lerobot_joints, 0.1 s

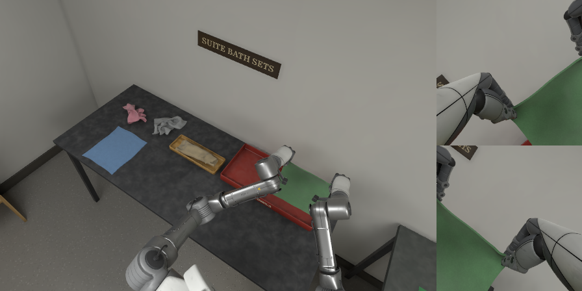R joints 53 24 -22 92 14 -69 33, 840 -158 377, 49 7 -87, 86 12 50, 0, tips 17 40 135, 19 55 136, 7 49 68, -11 46 60. L joints 58 16 -28 87 6 -71 37, 842 63 378, 49 -7 -87, -86 13 -50, 0, tips 17 -43 136, 18 -58 136, 7 -49 68, -11 -47 60. Torso joints 780. Base. Camera -39 -60 1433, 56 32 -77, 56 -83 6
{"right_j1.pos": 53.3, "right_j2.pos": 24.4, "right_j3.pos": -22.3, "right_j4.pos": 92.3, "right_j5.pos": 13.7, "right_j6.pos": -69.3, "right_j7.pos": 32.5, "right_grip.pos": 0, "right_thumb_x.pos": 16.8, "right_thumb_y.pos": 40.3, "right_thumb_z.pos": 135.0, "right_index_x.pos": 18.7, "right_index_y.pos": 55.0, "right_index_z.pos": 135.6, "right_middle_x.pos": 6.7, "right_middle_y.pos": 48.7, "right_middle_z.pos": 67.5, "right_ring_x.pos": -10.8, "right_ring_y.pos": 46.3, "right_ring_z.pos": 60.0, "left_j1.pos": 58.0, "left_j2.pos": 16.2, "left_j3.pos": -27.5, "left_j4.pos": 87.0, "left_j5.pos": 6.4, "left_j6.pos": -70.8, "left_j7.pos": 37.5, "left_grip.pos": 0, "left_thumb_x.pos": 17.2, "left_thumb_y.pos": -43.4, "left_thumb_z.pos": 135.7, "left_index_x.pos": 18.4, "left_index_y.pos": -57.7, "left_index_z.pos": 136.3, "left_middle_x.pos": 6.9, "left_middle_y.pos": -48.8, "left_middle_z.pos": 67.6, "left_ring_x.pos": -10.9, "left_ring_y.pos": -46.9, "left_ring_z.pos": 60.3, "t1.pos": 780.4, "forward.pos": 0.0, "left.pos": 0.0, "turn_left.pos": 0.0}

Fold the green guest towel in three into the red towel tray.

{"right_j1.pos": 55.5, "right_j2.pos": 23.5, "right_j3.pos": -22.7, "right_j4.pos": 85.1, "right_j5.pos": 13.6, "right_j6.pos": -64.1, "right_j7.pos": 31.5, "right_grip.pos": 0, "right_thumb_x.pos": 19.5, "right_thumb_y.pos": 65.0, "right_thumb_z.pos": 125.4, "right_index_x.pos": 22.3, "right_index_y.pos": 30.7, "right_index_z.pos": 124.4, "right_middle_x.pos": 6.8, "right_middle_y.pos": 48.3, "right_middle_z.pos": 67.8, "right_ring_x.pos": -10.7, "right_ring_y.pos": 45.7, "right_ring_z.pos": 60.3, "left_j1.pos": 60.1, "left_j2.pos": 15.6, "left_j3.pos": -27.6, "left_j4.pos": 79.5, "left_j5.pos": 6.8, "left_j6.pos": -65.0, "left_j7.pos": 37.0, "left_grip.pos": 0, "left_thumb_x.pos": 20.2, "left_thumb_y.pos": -70.2, "left_thumb_z.pos": 125.0, "left_index_x.pos": 22.1, "left_index_y.pos": -32.1, "left_index_z.pos": 125.0, "left_middle_x.pos": 6.9, "left_middle_y.pos": -48.4, "left_middle_z.pos": 67.9, "left_ring_x.pos": -10.9, "left_ring_y.pos": -46.3, "left_ring_z.pos": 60.4, "t1.pos": 780.3, "forward.pos": -0.2, "left.pos": -0.1, "turn_left.pos": 0.0}
